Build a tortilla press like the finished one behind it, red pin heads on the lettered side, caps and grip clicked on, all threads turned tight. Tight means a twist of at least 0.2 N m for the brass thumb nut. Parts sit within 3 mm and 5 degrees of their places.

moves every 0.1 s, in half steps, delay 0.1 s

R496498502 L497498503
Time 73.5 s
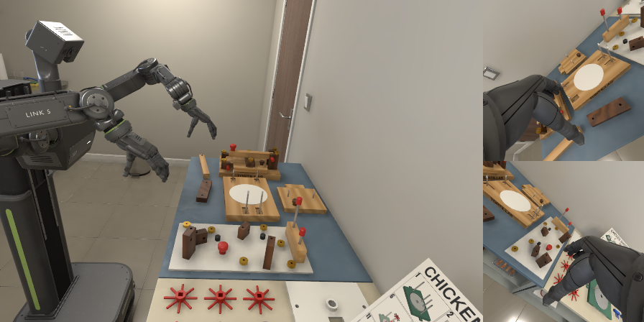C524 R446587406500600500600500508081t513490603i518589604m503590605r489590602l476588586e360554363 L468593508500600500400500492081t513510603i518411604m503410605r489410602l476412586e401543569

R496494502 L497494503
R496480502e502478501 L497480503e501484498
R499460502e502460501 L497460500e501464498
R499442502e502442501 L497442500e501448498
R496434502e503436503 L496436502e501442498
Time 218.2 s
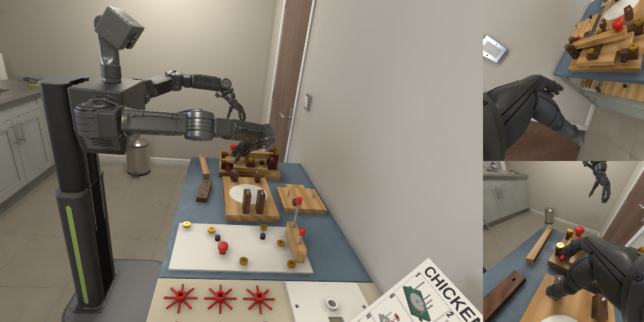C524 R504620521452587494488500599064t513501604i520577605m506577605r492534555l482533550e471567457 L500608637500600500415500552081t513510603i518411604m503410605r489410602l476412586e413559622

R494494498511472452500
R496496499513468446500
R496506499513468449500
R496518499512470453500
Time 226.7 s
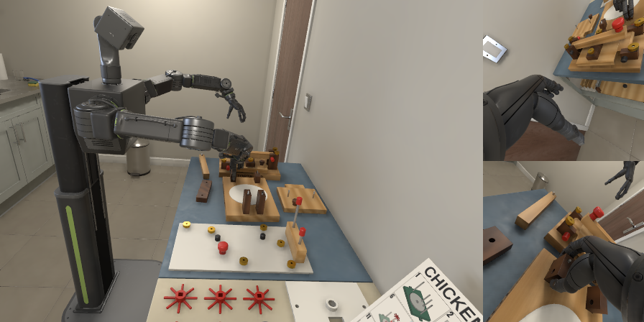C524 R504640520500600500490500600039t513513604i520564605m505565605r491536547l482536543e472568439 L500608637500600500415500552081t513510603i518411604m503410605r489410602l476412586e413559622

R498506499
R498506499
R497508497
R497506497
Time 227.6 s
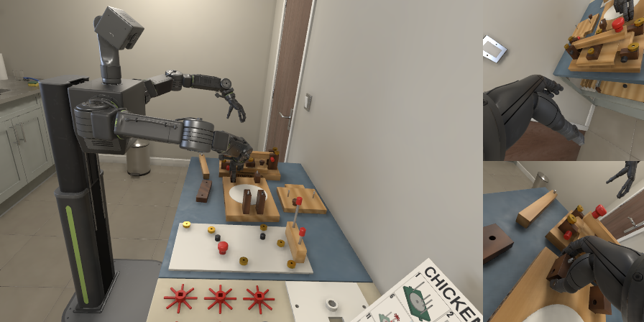C524 R503642520500600500490500600039t512513604i520564605m505565605r491536547l482536543e472569439 L500608637500600500415500552081t513510603i518411604m503410605r489410602l476412586e413559622

Rt500499500i500501500m500501500 L512498409
R498494499t500499500i500501500m500501500 L518496377500504500500
R498474499t500499500i500502500m500502500 L519496353
R498448499t500498500i500502500m500502500 L522496340500504500500e512484495
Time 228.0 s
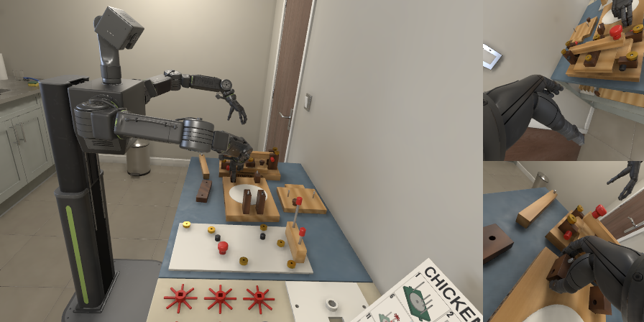C524 R503642520500600499490501600043t512511605i520566605m505566605r491536547l482536543e472569439 L502608625500600500415500553081t513510603i518411604m503410605r489410602l476412586e411559623

R497412497t500495500i500506500m500506500r500500501l500499501 L523496336498504499500e527474489
R499382494t500493500i500508500m500507500r501498503l500498504 L523498336498506499500
R503358484500504500500t500495500m500506500r500499505l500499503e490416474 L523498336
R507354475500508500500r500499503l501499504e487414469 L521498344500506500500e557486474
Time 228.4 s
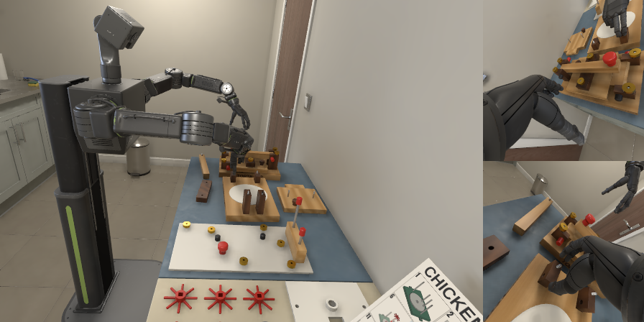C524 R504631520500600500490500600053t512506605i520571606m505571606r491535548l481534544e472562437 L505608599500600500417500555081t513510603i518411604m503410605r489410602l476412586e414555621

R506390477500508500500r500500502l500500502 L514498385
Rr500500502
R499478494l500500501 L501498477498500499500
Rr500500502
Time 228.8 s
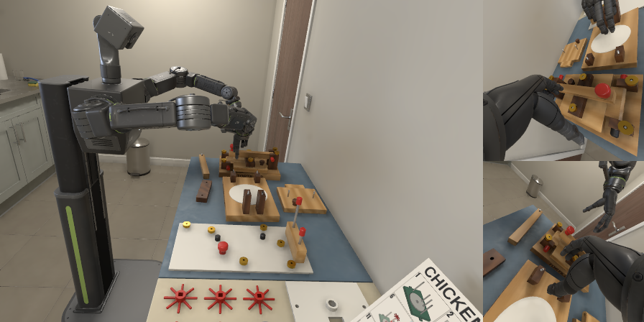C524 R505612517500600500494500600058t512504605i520575605m505574605r492534552l481534548e470551433 L508608579500600501418499557081t513510603i518411604m503410605r489410602l476412586e421553618

Rr500500502l501500501
hold
Rr500500502l500500501
L498498496
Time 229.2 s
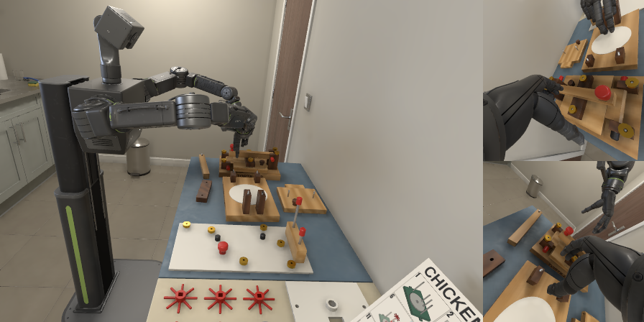C524 R505611517500600499494501600058t512504605i520575605m505574605r492534554l482534549e470550433 L508608579500600500418500557081t513510603i518411604m503410605r489410602l476412586e421553618

R497500497 L498498493
R497500497
Rl501499500
hold
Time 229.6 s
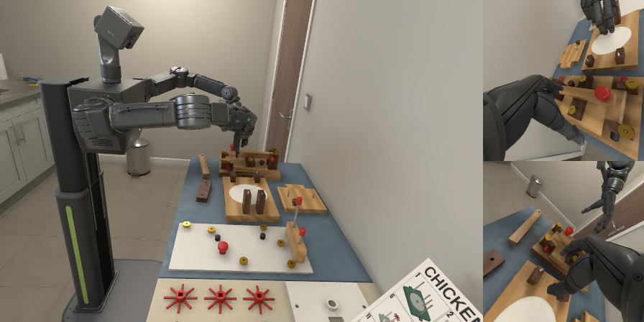C524 R505611517500600499494501600058t512504605i520575605m505574605r492534556l481534549e470550433 L508608578500600500418500557081t513510603i518411604m503410605r489410602l476412586e421553618

Rl501499501
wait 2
R517490447500520500500t500505500i500495500m500495500 L507498447500502500500
R538484397500540500500t500510500i500490500e478474423 L515498396
R556484352501556498500i500496500m500495500e465466394 L522498350500504500500e579464448
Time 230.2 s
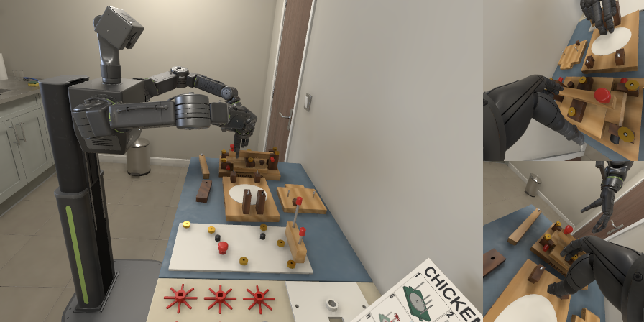C524 R506610514500600499499501600053t512506605i520572605m505572606r492534556l482532550e470550432 L509608575500600500418500557081t513510603i518411604m503410605r489410602l476412586e422553618

R562490336501562498500t500504500i500495500m500495500e458468396 L523496333500504500500e589462436
R561494333500564500500t500499500i500499500m500499500e456474405 L523498333500506500500e590462424
R560496338500564500500t501504499i500496499m500498499r500500499l500500499e456480415 L522502337e591468414
R561496340500564500500t500501500i500498500m500497500l500501500e456496421 L523514343498504499500e592476407
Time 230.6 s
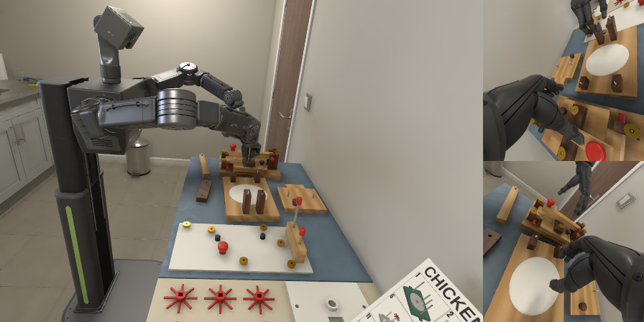C524 R516609487500600500534500594043t512512605i520566605m505568606r492534556l482532550e463545414 L513608548500600500419499559081t513510603i518411604m503410605r489410602l476412586e435547608

R562498339500564500500t500503500i500498500m500497500e460512423 L521528344498504499500e589488397
R563500337500564500500t500508499i499495500m500495499r500500498l500500499e463528428 L522548350498504499500e587504393
R561508340500562500500t500501500i500501500m500499500r500500501l500499500e467534439 L521566354498504499500e583520389
R554540358497556500500t500498500i500502500r500500501e479540457 L518578367498504499500e574534390
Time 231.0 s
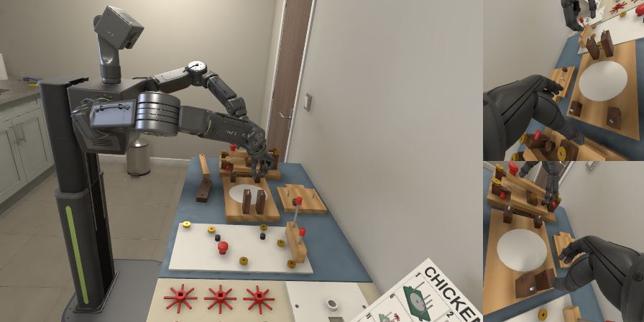C524 R526609461500600501565499576032t513518604i520562605m505563605r492534554l482533549e455545401 L517613523499600500421499561081t513510603i518411604m503410605r489410602l476412586e449544592

R544580383497546500500l500500501e494560472 L515584383
R528616425497530500500m500501500e508566491 L511582414500502497500
R513638462498516499500 L508578442500502497500
R503634490 L503562471
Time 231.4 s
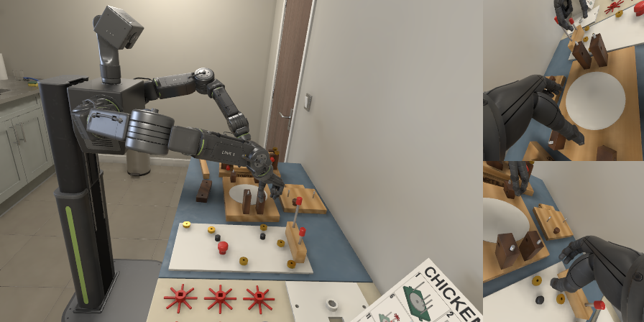C524 R533622442499600501582500558038t513514604i520565605m505564605r492534556l482533550e453553394 L519626504500600500422499562081t513510603i518411604m503410605r489410602l476412586e460549575

R497614503 L500544490
R496582505 L497524500
R495554503
R496530502
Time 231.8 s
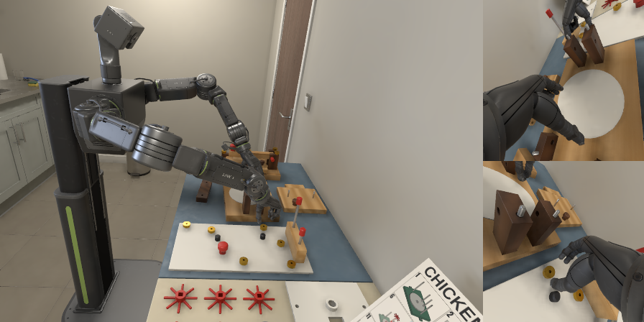C524 R534640442500600500582500557038t513514604i520565605m505565605r492534556l482533550e455563396 L520634502500600500422500563081t513510603i518411604m503410605r489410602l476412586e462554570

hold
hold
R497498503
hold
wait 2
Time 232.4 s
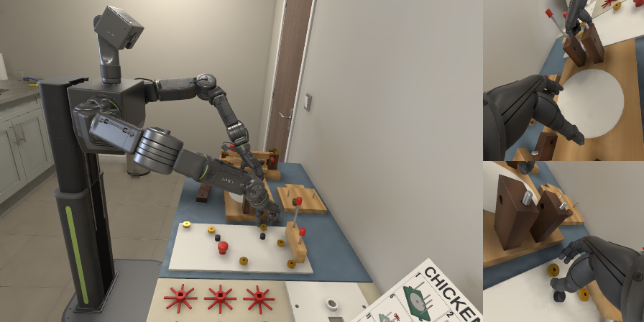C524 R534643442500600500582500557038t513514604i520565605m505565605r492534556l482533550e456565397 L520634502500600500422500563081t513510603i518411604m503410605r489410602l476412586e462555570

hold
R496496505 L497500503
R496496507 L498500506
hold
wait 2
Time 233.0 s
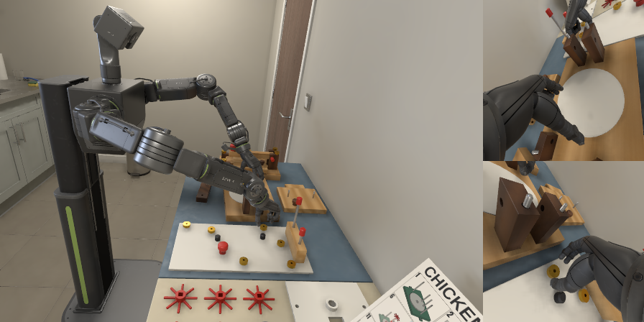C524 R534643442500600500582500557038t513514604i520565605m505565605r492534556l482533550e456565397 L520634502500600500422500563081t513510603i518411604m503410605r489410602l476412586e462555571

hold
R496510502t500503500i500497500m500497500
R496522502t500505500i500495500m500495500
R496528502t500505500i500495500m500495500
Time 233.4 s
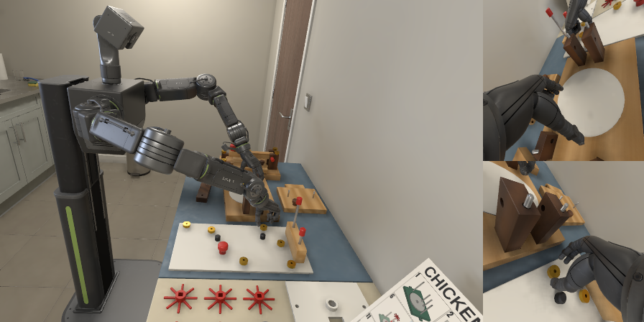C524 R533644443500600500582500557035t513516604i520563605m505563605r492534556l482533550e456565397 L520634502500600500422500563081t513510603i518411604m503410605r489410602l476412586e462555571

R499524502t500504500i500495500m500495500
Rt500504500i500495500m500495500
Ri500495500m500495500
R496500502t500504500i500495500m500495500
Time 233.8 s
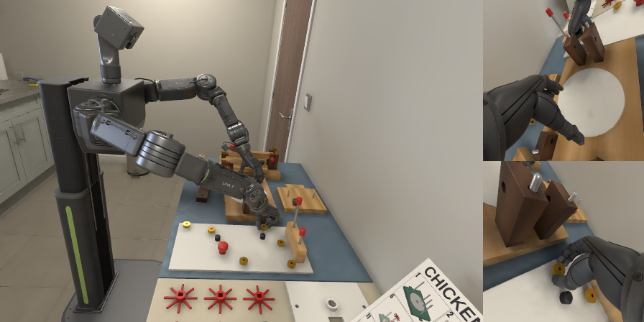C524 R534647442500600500582500557023t513521604i520557605m505557605r492534556l482533550e457568398 L520634502500600500422500563081t513510603i518411604m503410605r489410602l476412586e462555571

Rt500501500i500495500m500495500
Rt500502500i500499500m500499500
Rt501508498i499498499m500498499r500500499l500500499
Rt501514496i499496498m500496497r500500497l501500498
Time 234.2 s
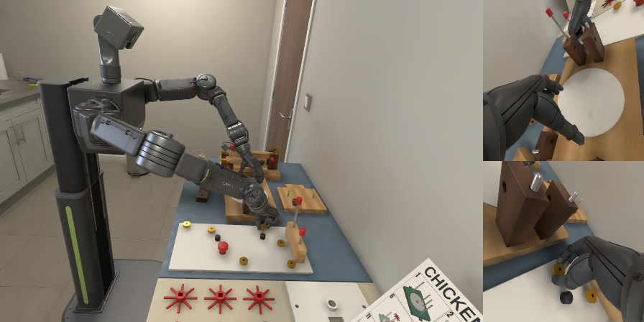C524 R534647442500600500582500557021t513520605i520554606m505554606r492534556l482533550e457568398 L520634502500600500422500563081t513510603i518411604m503410605r489410602l476412586e462555571

Rt501514496i499494498m500495497
Rt501514497i499492498m500493498l501500498
Rt501511497i499493498m500494498r500500498l501500498
Rt500508498i499494499m500496499r500500498
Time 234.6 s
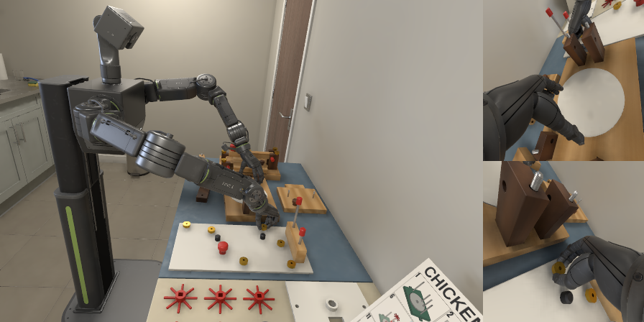C524 R534648442500600500582500557019t513523604i520554605m505554605r492534553l483533548e457568398 L520634502500600500422500563081t513510603i518411604m503410605r489410602l476412586e462555571

Rr500500498l500500498
R497488503t501509498r500500498l500500498e505490504 L496500502t500496501i500505501m500505500r500505500l500503502
R497468503r500500498
R497436503 L494502501i500506501m500505500r500505500l500503502
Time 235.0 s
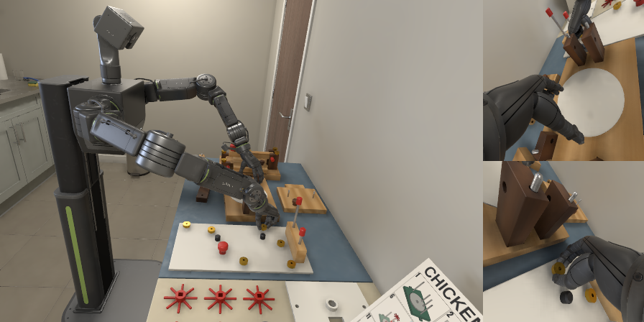C524 R533647442500600500582500557019t513522604i520554606m505554605r492534550l483533546e457567398 L520634502500600500422500563081t513508604i518414605m503413605r490413602l476414587e462555571

R497402500r500501498l500501498 L496504499t500494500i500505500m500505500r500505500l500504502
R496376502 L496506499t500494500i500505500m500505500r500505500
R496364502t500510497e480440484 L496508499500498500500t500495500i500504500m500505500r500505500l500503502
R485368516500504500500t500512497i500494498m500495498r500501499l500501499e480440486 L497510500t500495500i500504500m500505500r500505500
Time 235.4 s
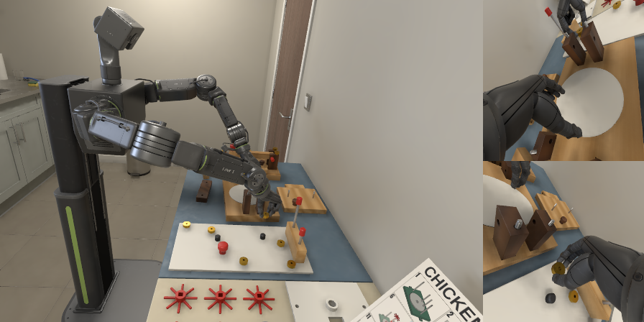C524 R534632443500600500582500557019t513522604i520554606m505554605r492534548l482534544e455561395 L520635502500600500422500563069t513501604i518421605m503419605r490419602l476418589e462556571

R465380536500514500500t501513497i499493498e479442488 L496512502t500494500i500504500m500505500r500505500l501503501
R443408560499522502500t501513497m500494498e481444495 L497512503i500504500m500505500r500505500l500505502
R427444577500530500500r499501499l500501500e488464498 L496512502t500495500i500504500m500505500r500505500l500506501
R425482579500530500500e499484504 L497512503t500495500i500504500m500505500r500505500l500505501
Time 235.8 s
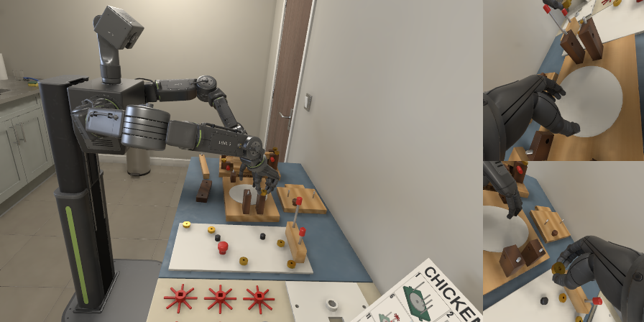C524 R528613448500600500587500550019t513523604i520554606m506553605r492535548l482535543e451550393 L520637502500600500422500562057t513496604i518426605m503425605r490425602l477424591e463557570

R436514566500526500500e510500510 L497512500t500495500i500504500m500505500r500505500l500504500
R456530547502518501500e514506514 L499512502t500495500i500505500m500505500r500505500l499501499
R476534527502510501500 L497510500t500495500i500505500m500505500r500505500l499499499
R488526511 L497510500t500496500i500505500m500505500r500505500l499497498
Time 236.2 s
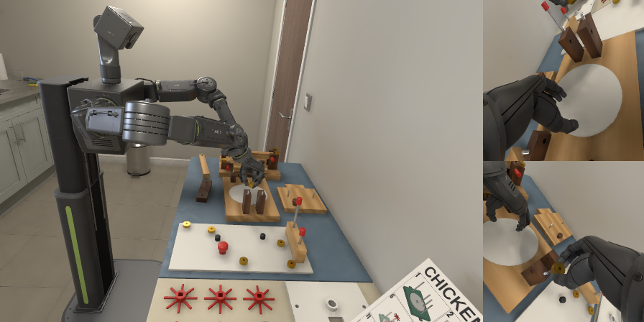C524 R519615459500600500593500538019t513523604i520554606m506553605r491536547l482535543e451548394 L520639502500600500422500562046t513490604i517431605m504432605r490432602l478432593e463558570

Rt501509498i500495499m499496499 L497508500t500496500i500505500m500505500r500505500l499497498
L497508500t500496500i500505500m500505500r500505500l499497498
L496506502t500496500i500505500m500505500r500505500l499492498
Ri499494498m500496498 L496504502t500496500i500506500m500505500r500505500e501520506
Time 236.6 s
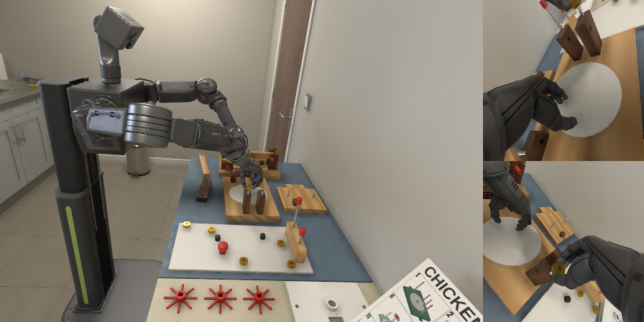C524 R518618459500600500593500537019t513523604i520554606m505554606r491536547l482535543e452550394 L520641502500600500422500562034t513485604i517438605m504438605r490438602l477432593e463559569

L496504502t500496500i500506500m500505500r500505500e499520507
Lt500496500i500506500m500505500r500505500e499520507
L499504502t500496500i500506500m500505500r500505500
L497502500t500496500i500506500m500505500r500505500
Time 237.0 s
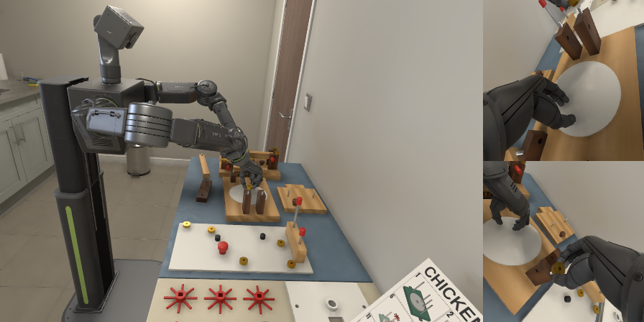C524 R518618459500600500593500537019t513522604i520554605m505553605r491536547l482535543e452550394 L520642502500600500422500562023t513480604i517445606m504444605r490444602l476424592e463562571

L496504502t500496500i500506500m500505500r500505500
Lt500496500i500506500m500505500r500505500
L496504502t500496500i500506500m500505500r500505500
Lt499496500i500507500m500505500r500505500
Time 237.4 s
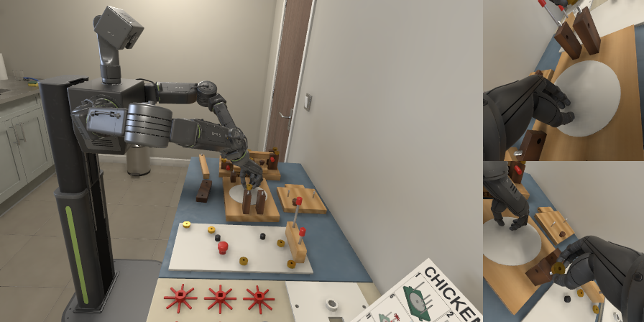C524 R518618459500600500593500537019t513522604i520554605m505553605r491536547l482535543e452550394 L519642502500600500422500562012t513476605i517452606m504450605r490450602l476424592e463563571

Lt499496500m500505500r500505500
Lt500496500m500505500r500505500
Lt500495500m500504500
Lt500495500
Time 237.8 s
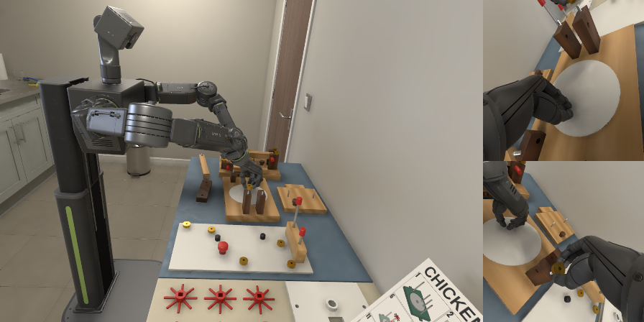C524 R518618459500600500593500537019t513522604i520554605m505553605r491536547l482535543e452550394 L519643502500600500422500562001t513471605i517458605m504457606r490456602l476424592e463563571

Lt500495500
Lt500495500
L499504502t501494498i500504499m500502499
L499510502t503478490i499513495m500506497l501501500
